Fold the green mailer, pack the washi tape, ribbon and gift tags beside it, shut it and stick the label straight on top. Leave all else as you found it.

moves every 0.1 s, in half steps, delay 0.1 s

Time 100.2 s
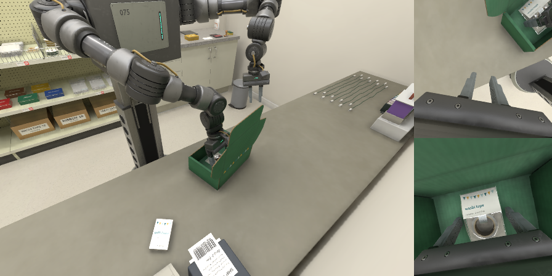C541 R527653383526594478435500424096e464556371 L565608439517598485402518510030e574520502

R496432502
R492406504
R484390498e496420472
R468396488e484422462
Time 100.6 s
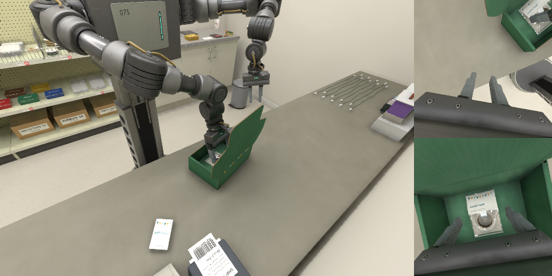C541 R526641384526594478435500424096e464547367 L565608439517598485402518510030e574520502

R440430465e459442440
R413468441500500500503
R399492427
R397500425
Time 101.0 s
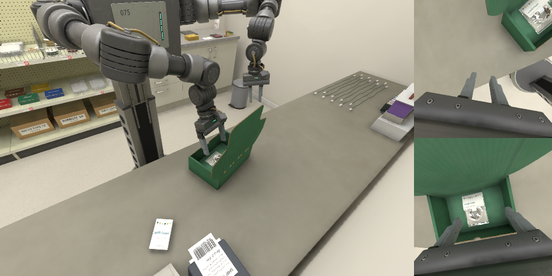C541 R515625377527594477435500424098e456535355 L565608440517598485402518510030e574520502

R397502427
R399500431
R399500431
R399500429500502502503e391492443
